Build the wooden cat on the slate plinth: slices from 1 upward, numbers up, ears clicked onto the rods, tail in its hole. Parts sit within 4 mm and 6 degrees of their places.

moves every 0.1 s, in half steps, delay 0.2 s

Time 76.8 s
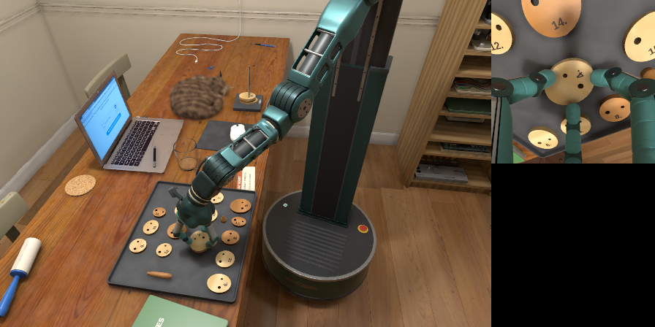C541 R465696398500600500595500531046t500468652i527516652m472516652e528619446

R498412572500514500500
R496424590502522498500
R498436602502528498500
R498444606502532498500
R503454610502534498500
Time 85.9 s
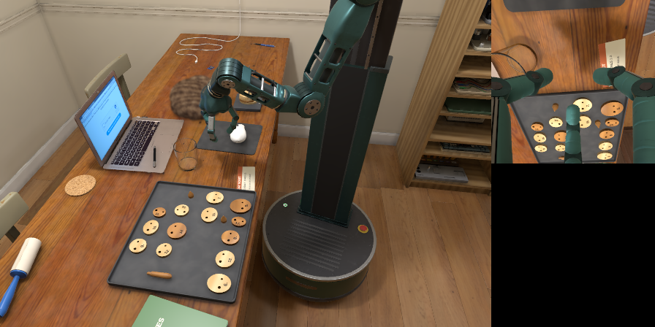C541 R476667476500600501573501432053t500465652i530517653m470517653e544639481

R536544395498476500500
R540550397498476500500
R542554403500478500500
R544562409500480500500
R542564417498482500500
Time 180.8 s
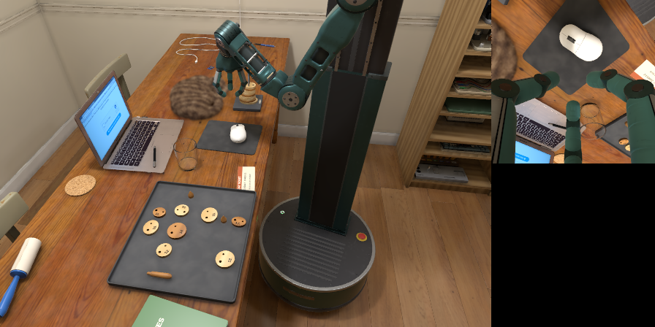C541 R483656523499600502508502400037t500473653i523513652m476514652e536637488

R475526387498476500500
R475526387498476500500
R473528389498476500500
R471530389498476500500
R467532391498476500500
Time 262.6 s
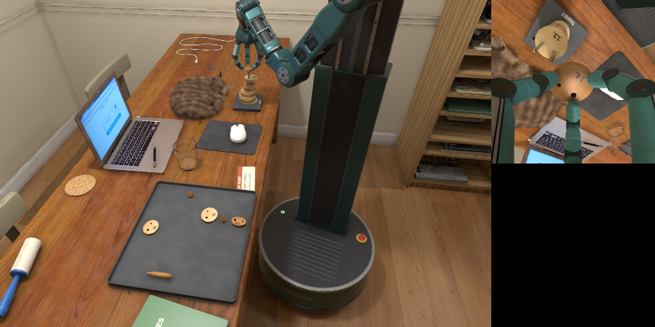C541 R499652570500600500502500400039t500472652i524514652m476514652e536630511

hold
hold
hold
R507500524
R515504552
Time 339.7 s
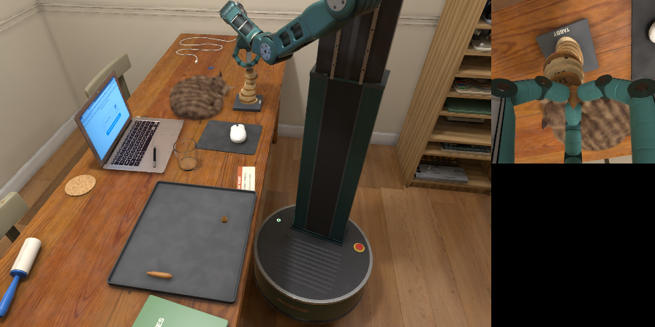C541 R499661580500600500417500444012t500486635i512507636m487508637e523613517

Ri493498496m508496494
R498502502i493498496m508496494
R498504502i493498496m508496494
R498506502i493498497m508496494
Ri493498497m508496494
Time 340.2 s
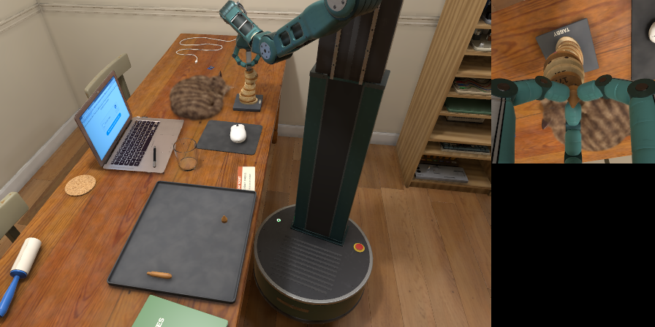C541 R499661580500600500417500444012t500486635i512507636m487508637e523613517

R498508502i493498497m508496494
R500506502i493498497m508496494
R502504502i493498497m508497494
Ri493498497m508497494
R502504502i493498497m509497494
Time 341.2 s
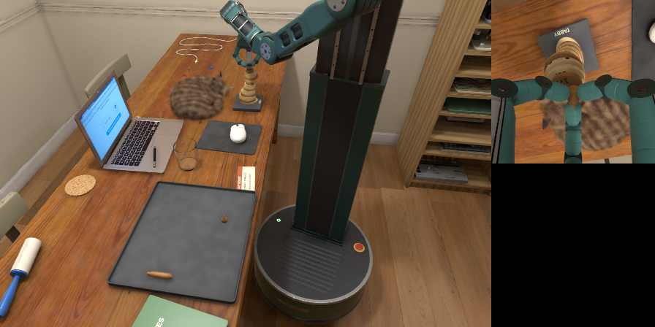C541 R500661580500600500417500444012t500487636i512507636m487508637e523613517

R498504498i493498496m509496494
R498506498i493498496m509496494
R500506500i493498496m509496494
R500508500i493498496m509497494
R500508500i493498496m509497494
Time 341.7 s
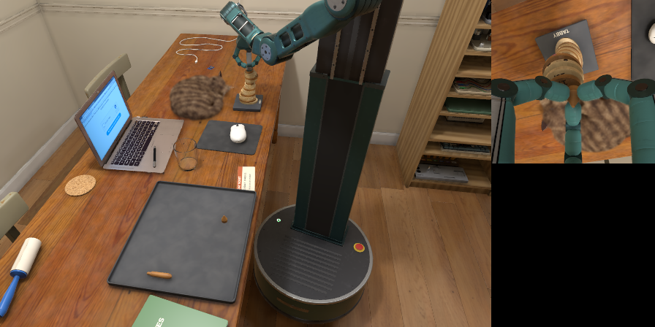C541 R500662580500600500417500444012t500486636i512507636m487508636e523614517

R500508500i493498496m509497494
R500508500i493498496m508497494
R500510500i493498496m508497494
Rt500503498i493498496m508497495
R500510500i493499496m508497495
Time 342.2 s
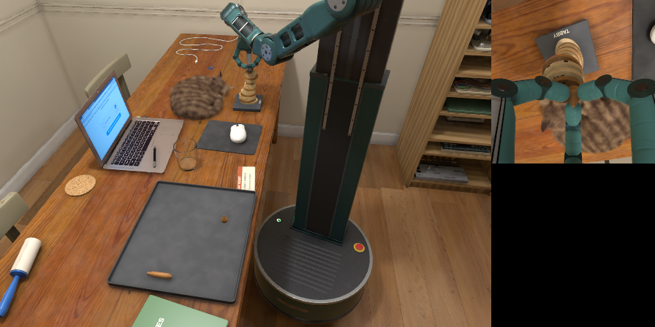C541 R500663580500600500417500444012t500486635i512507636m487508636e523614517

R500510500500500500500i493499496m508497495
Ri493498497m508497496
R500508498i493498497m508497496
R498502502500500500500i493498497m508497496
Ri493498496m508497495
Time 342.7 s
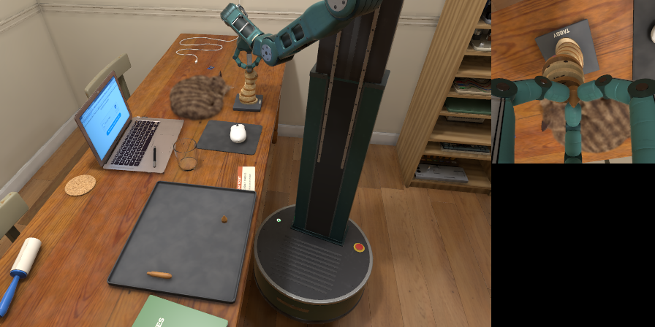C541 R500663580499600501417500444012t500486635i512507636m487508635e523614516

Ri492498496m509497495
R500502502i492498496m509497495
Ri492498496m509497495
Ri492498496m508497496
R500500502i492498496m508497496
Ri492498495m508497495
Ri492498495m509497495
R500500502i492498495m509497495
Ri492498495m508497495
Rt500503499i492498495m508497495
Ri492498495m508497495
Ri492498495m508497495
Ri493499496m507497496
Rt500501500i497499499m503499499
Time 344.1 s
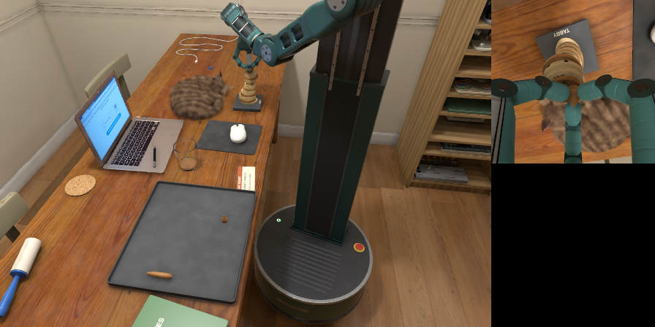C541 R500663580499600501417500444012t500486636i513507637m487508636e523614516

R500502502t500499500i501500500m499500500
Rt500498500i501501500m499501500
Rt500497500i502501500m498501500
Rt500497500i502501500m497502500
Rt500497500i503502500
R500498500
R500480498
R498458496t500499500
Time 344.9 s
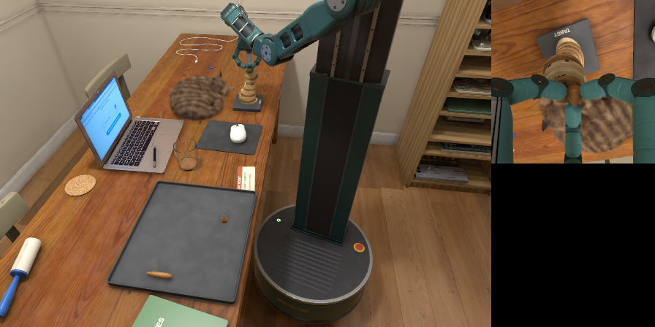C541 R500663580499600501417500444019t500482636i516509637m484509636e523614516

R479446476502492500500
R457450453504482502500
R443468437506472502500
R439484437506464502500
R437496437506460502500
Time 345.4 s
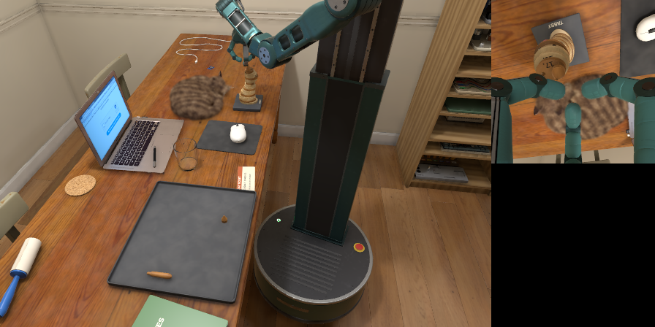C541 R494653574498600503422500438021t500481636i517510637m484509636e521615514

R435500438508460504500
R430504428506460504500
R428506420506460502500
R432508410504464502500
R438508401502468502500
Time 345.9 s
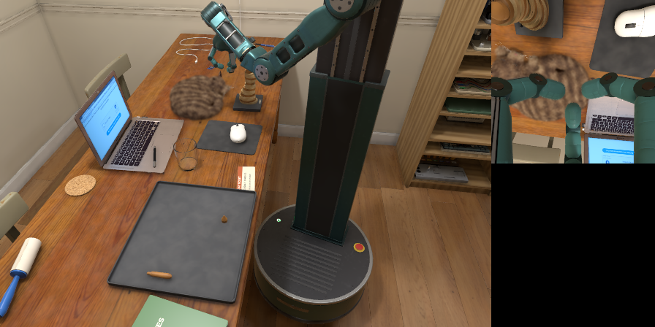C541 R477652557495600508448504415021t500481636i517510637m484509636e518622501

R446510395500472502500
R453512391498476500500
R463514389498478500500
R471516387498478500500
R479516384498478500500
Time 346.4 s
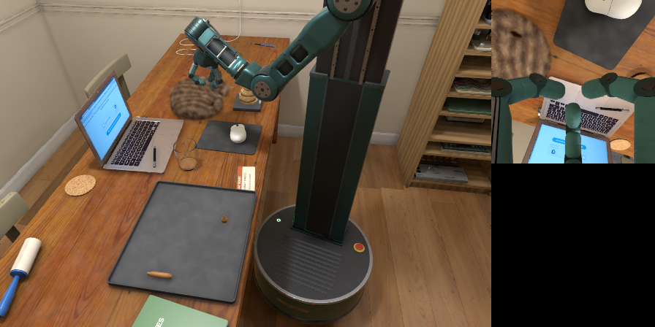C541 R462654531492599508471505404021t500481636i517510637m484509636e515627486

R485518384496478500500
R491518384498476500500
R495520384498474502500
R499522384498470502500
R501526384498468502500
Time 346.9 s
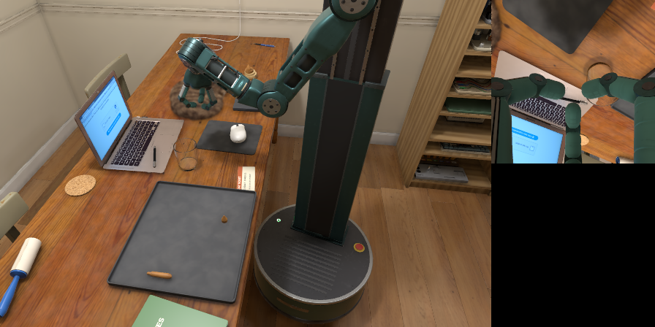C541 R458659502491599505491504400021t500481636i517510637m484509636e519632472

R503526384500468502500
R507528384500468504500
R513530386498468504500
R519532388498468502500
R525534391498472500500
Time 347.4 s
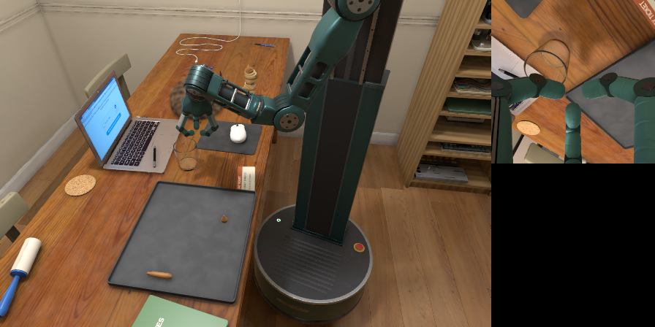C541 R458665472487599503519505402021t500481636i517510637m484509636e527637461

R530536393498474498500
R536540395498480496500
R542544397498486492500
R548548403498492490500
R550552407500496488500
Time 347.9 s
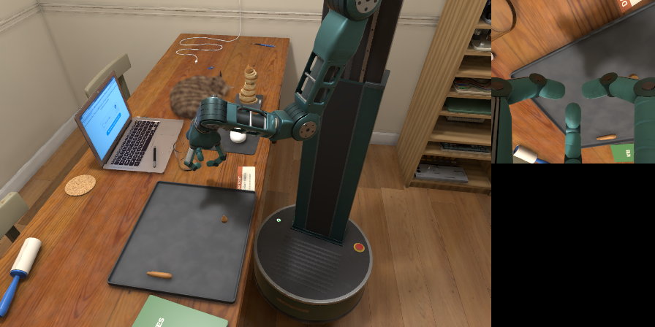C541 R466675444488599499540504408021t500481636i517510637m484509636e536640454

R550560413502500488500
R544564419502504488500
R535560439502504490500
R521546460
R512526480
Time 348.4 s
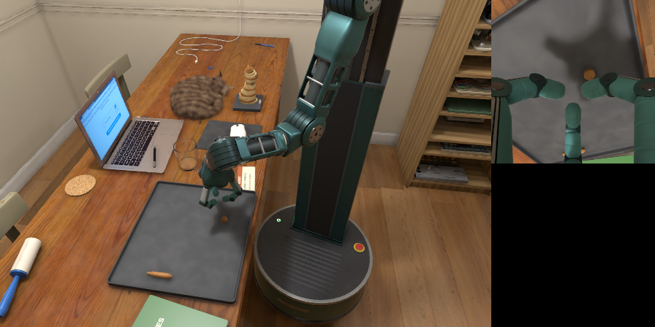C541 R478690422498600501541501409022t500481636i517510637m484509636e538639446

hold
hold
hold
R502512500
R504522498
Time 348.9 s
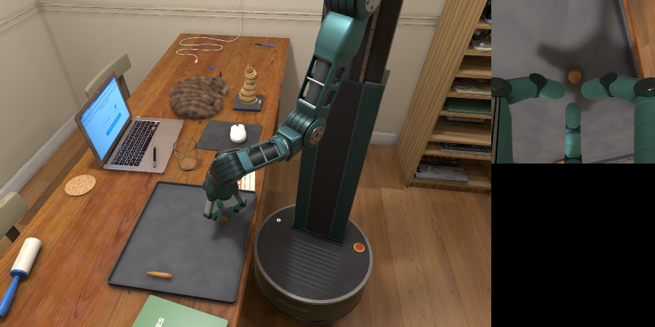C541 R480694418499600501541501409022t500481636i517510637m484509636e538639444

R504532498
R500534500
R500532500
R500526500
R500518500
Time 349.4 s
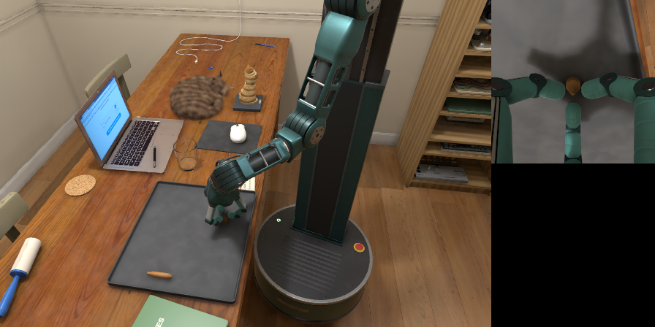C541 R481701418500600501541501409022t500481636i517510637m484509636e538639444

R500510500
R500504500
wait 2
Rt500505501i495497500m504498501
hold
Rm504498500
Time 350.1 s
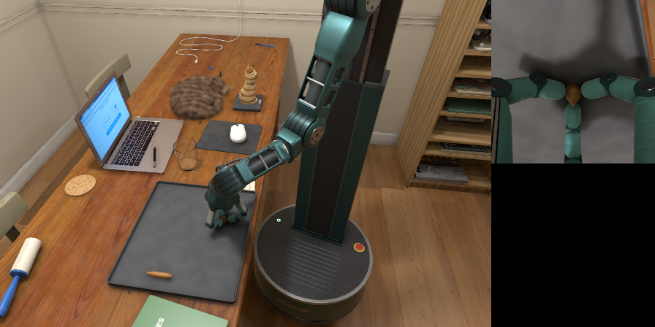C541 R481704418499600500541501409022t500481636i517510637m484509636e538639444

Rt500504500i495497500m505497500
Rt500501499i498499499m502499499
Rt500502497i496498496m504497496
Rt500504496i493496494m507496494
Ri493496494
hold
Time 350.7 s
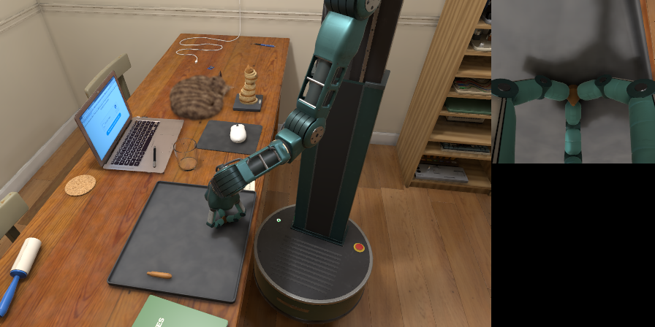C541 R481704418499600500541501409012t500486637i513507637m487507637e538639444

hold
R500496500
R500488500
R500470500t500503498i495497496m506497496
R498450502i496497497m505497497
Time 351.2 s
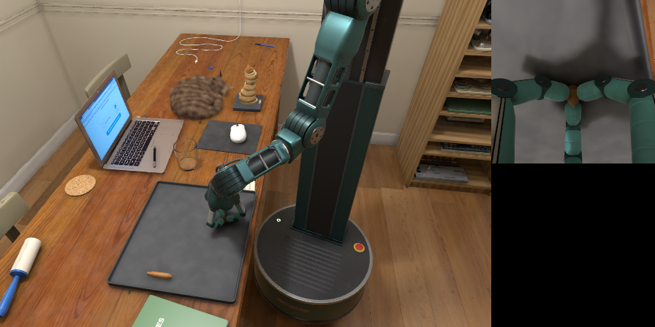C541 R481704418499600500541501409012t500486636i512507636m487507636e538639444

R492422510498496502500
R486402520496490506500
R475396533492480514500i495497497m505497496
R465400545492474520500m506496496
R455410561494476520500t500504497i494496495m507496495
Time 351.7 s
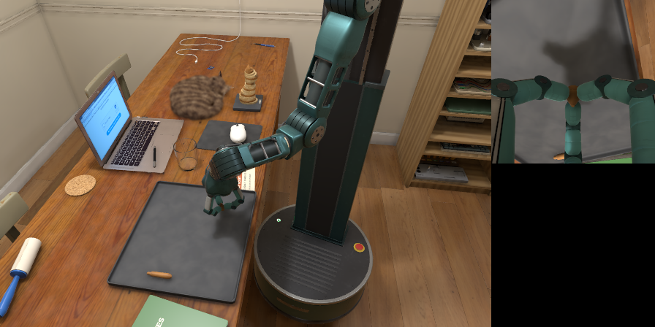C541 R479689420497600499544500410012t500486636i512507636m487507636e539639446

R450420571498484518500
R448432581502492514500
R450442589504500510500i494496496
R456450597504508506500
R462456603504514502500
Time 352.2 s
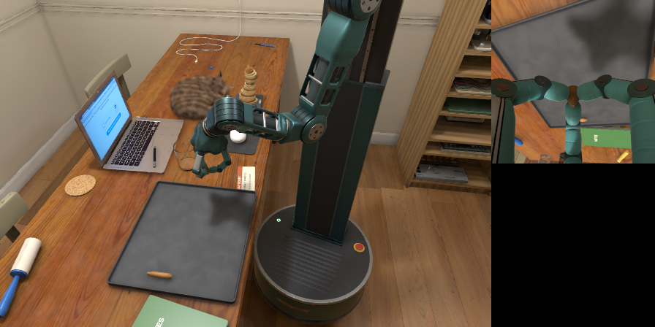C541 R468667435483598493557505418012t500486636i512507636m487507636e540641452

R470460607504522496500
R479466611504526492500
R485470612504530490500
R491474614502530490500
R499478616502530492500
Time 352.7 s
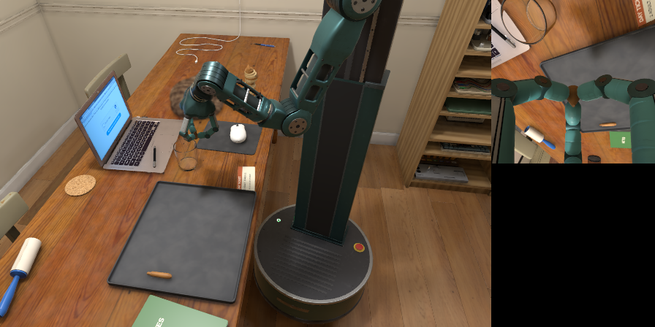C541 R459656462483599498546506411012t500486636i512507636m487507636e530638457

R505482618502528492500
R511484618502524494500
R513486616500522494500
R519490616502518496500
R523492616502516498500
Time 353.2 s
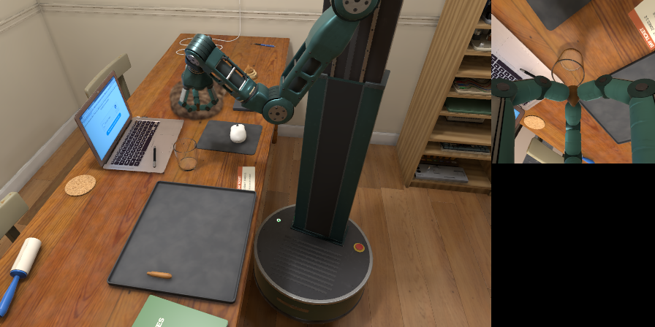C541 R459650492491600502523504403012t500486636i513507636m487507636e521634468

R531494613502514500500t500504498i493495495
R535496613502514500500
R541498611502514498500
R547500609500516496500
R550502607498520496500
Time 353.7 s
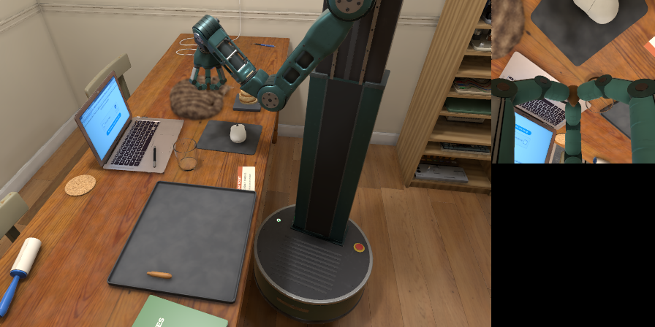C541 R466648521493600503509504400012t500486636i513507636m487507636e520632481

R554504605498522494500
R558508601498522494500
R558510595496522494500
R550512575
R535510553500506498500
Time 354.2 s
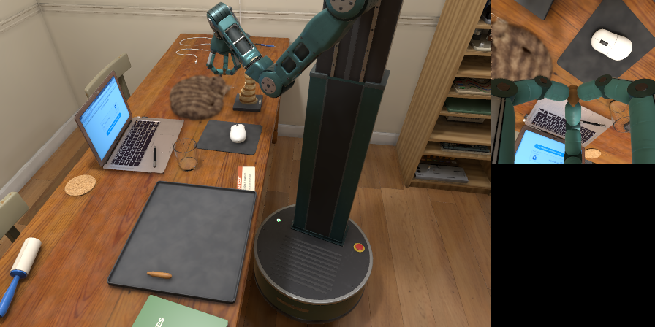C541 R480649548498600502492502400012t500486636i513507636m487507636e522628495

R519506526
R506502508
hold
hold
hold
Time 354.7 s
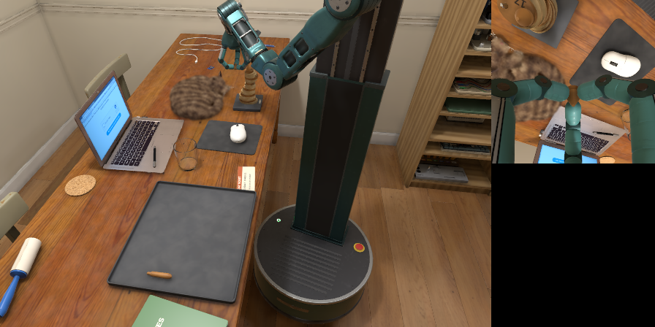C541 R488651560500600500485500401012t500486636i513507636m487507636e525626501

B499500500
B491500500
B476500501
B460500501
Ri493495494m506496495 B449500501
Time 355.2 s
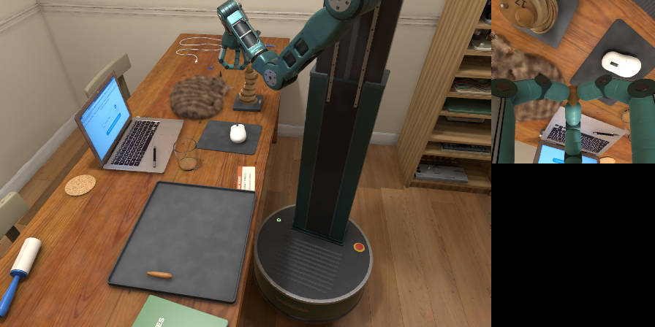C541 R488651560500600501486501401012t500486636i513507636m487507636e525627502

B447500501
B453500501
B466500501
B484500501
hold
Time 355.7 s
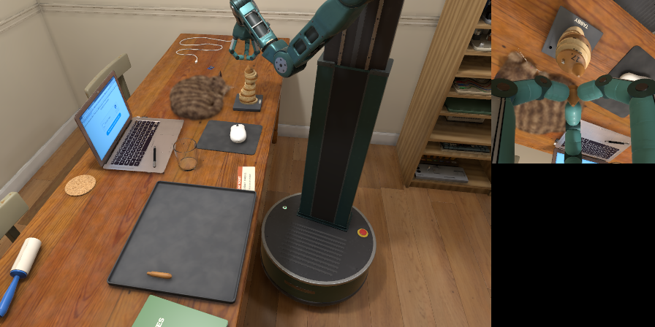C541 R498652583500600500486500401012t500486636i513507636m487507636e535627522

hold
Ri493495494m506496495
Ri493495494m506496495
Ri493495494m506496495
Ri493495494m506496495
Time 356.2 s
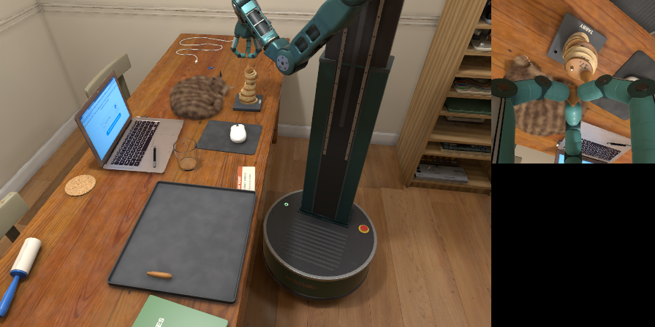C541 R499651584500600501486501401012t500486636i513507636m487507636e536627526

Ri493494494m506496495
Ri493494494m506496495
Ri493494494m506496495
Ri493494494m506496495
R504506502i493494494m506496495
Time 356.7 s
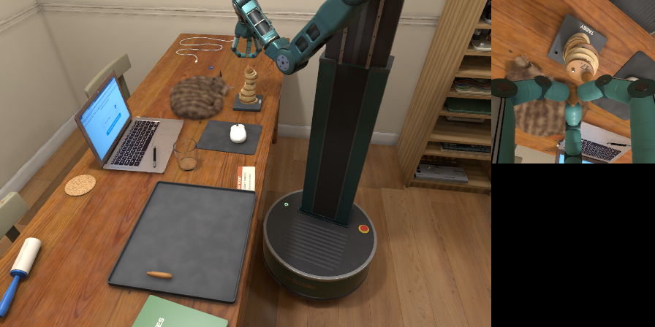C541 R499652585500600501486500401012t500486636i512507636m487507636e536627526

R508520502i493494494m506496496
R510534502i493494494m506496496
R506540502i493494494m506496496
R502534502i493494494m506496495
Ri493494494m506496495
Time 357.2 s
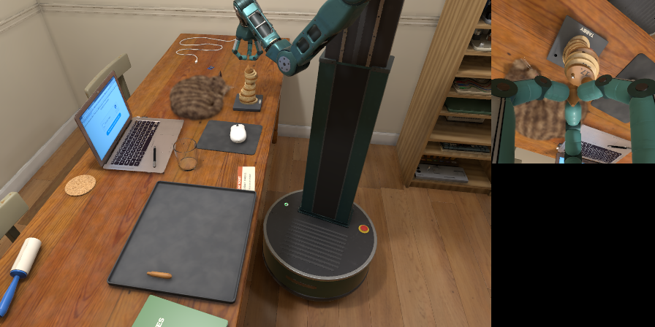C541 R500655585500600500486500401012t500486636i512507636m487507636e538628525

Ri493494494m506496495
Ri493494494m506496496
R500500498i493494494m506496496
Ri493494494m506496496
Ri493494494m506496496
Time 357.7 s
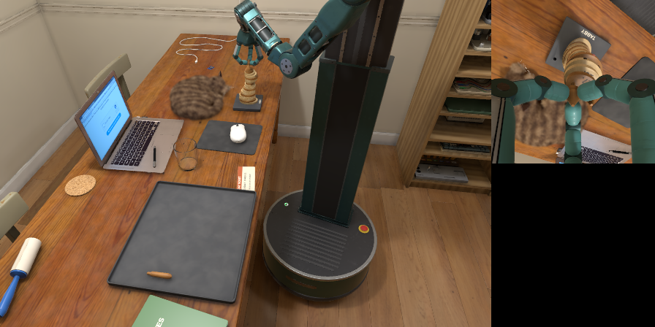C541 R500659586500600500486500401012t500486636i512507636m487507636e539629524

R500502502i493494494m506495496
R500506502i493494494
R500510500i493494494
R500512500i493494494
R500510500i493494494m506495495
R500508500i493494494
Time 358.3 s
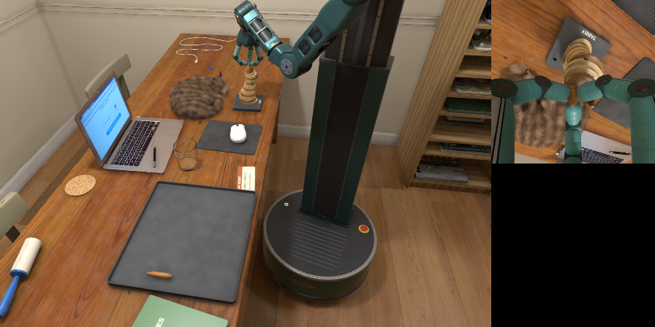C541 R500661586500600500486500401012t500486636i512507636m487507636e540629524

R500500500i493494494m506495495
Ri493494494m506495495
Ri493494494m506495495
Ri493494494m506495495
Ri493494494m506495495
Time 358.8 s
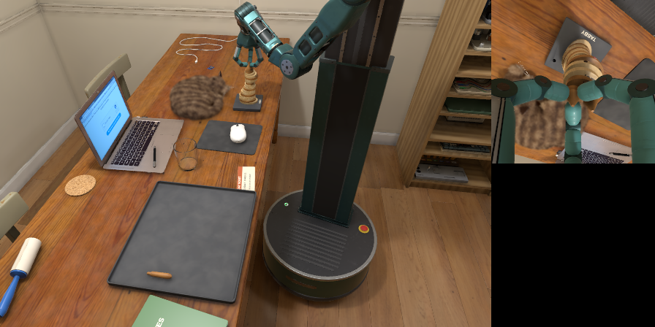C541 R501662586500600500486500401012t500486636i513507636m487507636e540630524

Ri493494494m506495495
Ri493494494m506495495
R498504500i493494494m506495495
R498506500i493494494m506495495
R498508500i493494494m506495495
R498508500i493494494
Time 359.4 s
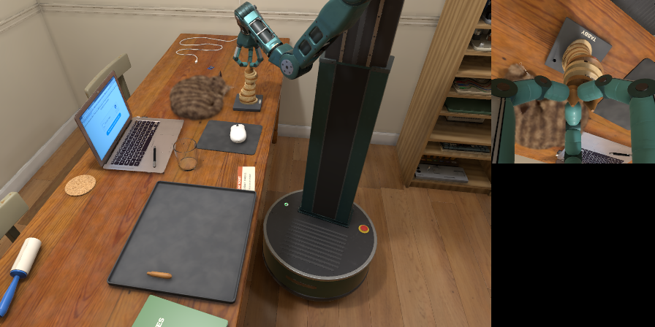C541 R500662586500600500486500401012t500486636i513507636m487507636e540630524

R498508500i493494494
R498506500i493494494
R500506500i493494495m506496496
R500506500i493494495m506496496
R498508500i493494495m506496496
R500508500i493494495m506496496
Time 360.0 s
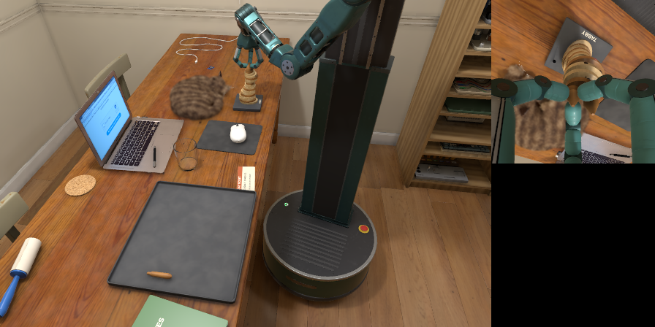C541 R501663586500600501486501401012t500486636i513507636m488507636e540630523

R500510498i493494495m506496496
Ri493494495m506496496
Ri493494495m506496496
R498500502500500500500i493494495m506496496
Ri493494495m506496496
Ri493494495m506496496
Ri493494495m506496496
Ri493494495m506496496
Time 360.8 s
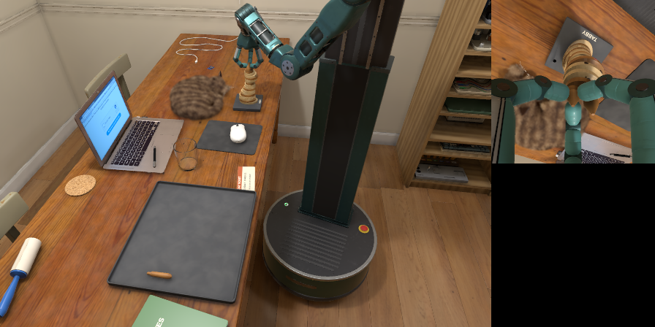C541 R500663586499600501486501401012t500486636i513507636m488507636e540630523

Ri493494495m506496496
R498500500i493494495m506496496
R498498500i493494495m506496496
Ri493494494m506496496
Ri493494494m506496496
Ri493494494m506496496
Ri493494494
Ri493494494
Ri493493494
Rt500503498i496496496m504497497
R500500500t500501499i499499499m501499499
R500502500t500499500i501500500m499500500
Rt500498500i501501500m498501500
R500502500t500497500i502501500m498501500
Rt500497500i502501500m497502500
Rt500497500i503502500m497502500
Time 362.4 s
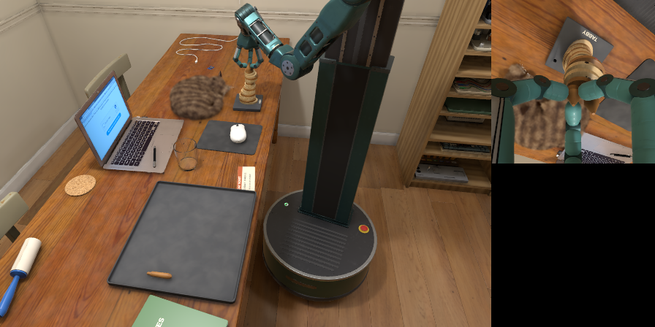C541 R500663586499600501486501401015t500485636i514508636m487508636e540630523

R500496500
R500476500t500493500i506504500m494504500
R500454494t500493500i506503500m494504500
R489444464500494500500
R478448426500488500500
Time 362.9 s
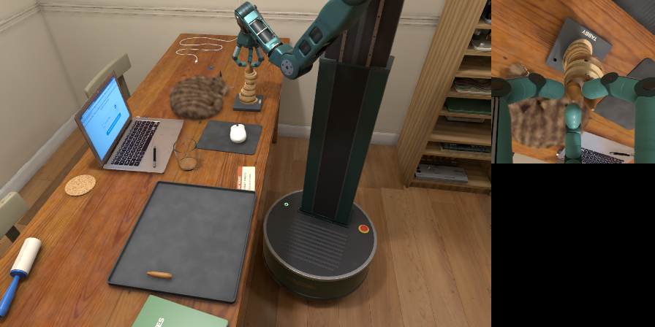C541 R500660586499600501486501401026t500478636i519511636m481511636e540630523

R472464399500480498500
R469480387500472498500
R469490383498468498500
R469494385498466500500
R471496385498464500500
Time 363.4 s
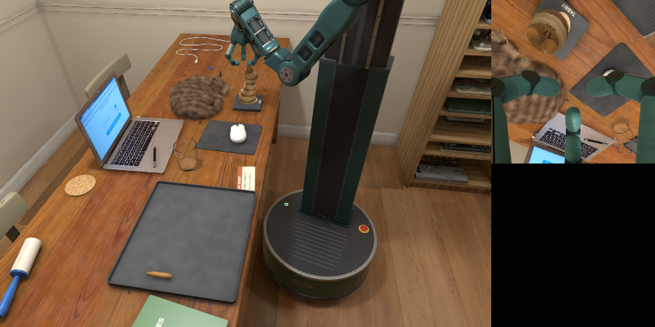C541 R494650565499600502502502400035t500474636i522513636m478513637e537632516

R471498383498462500500
R469498383498462500500
R469500383498462498500
R471502385498460498500
R471500385498460500500
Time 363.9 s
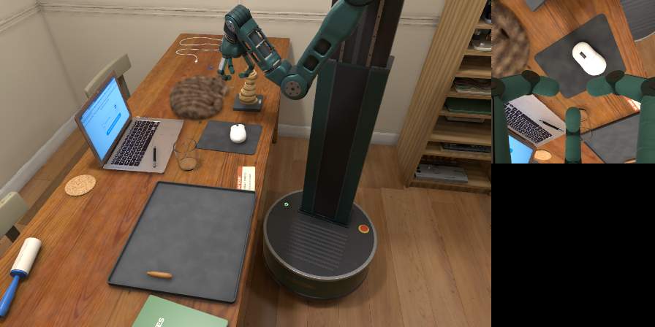C541 R486649535499600501534502406035t500474636i522513636m478513637e539636502

R471502385498458500500
R469502385500460500500
R469504387500460500500
R469504387498458500500
R469506389498458500500
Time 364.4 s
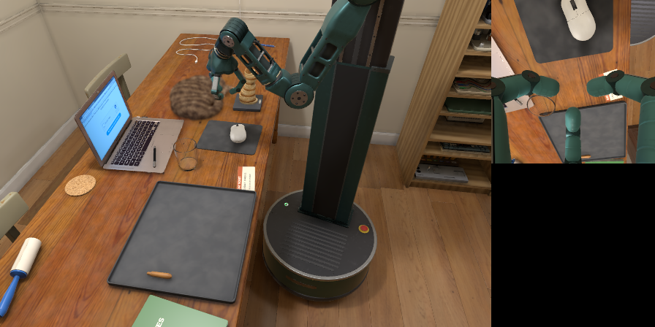C541 R479650505500600502564502424035t500474636i522513636m478513637e539637491

R469506389498458500500
R471508389498460500500
R471508387498460500500
R471510385498460500500
R469510385498458500500
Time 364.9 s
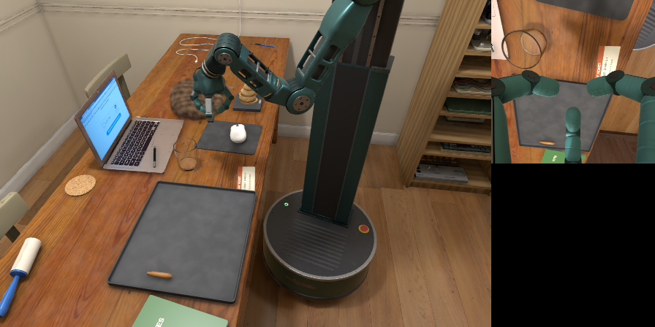C541 R471651477500600501588501452035t500474636i522513636m478513637e536636481

R469512387498458500500
R471514387498460502500
R473516385498462502500
R473518385500462500500
R473520385498462500500
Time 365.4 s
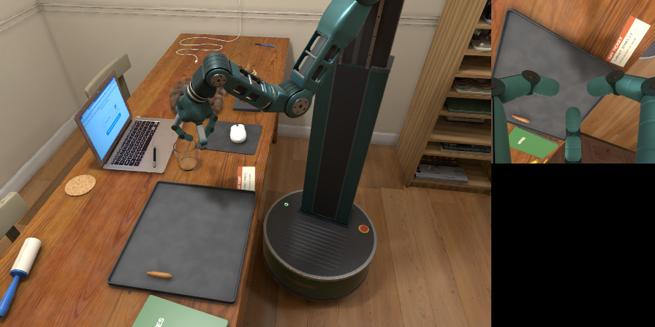C541 R463655448500600501599500486035t500474636i522513636m478513637e532631470

R475524385498464500500
R477530388498466502500
R477534388498468502500
R479540392498470502500
R484544398498472502500
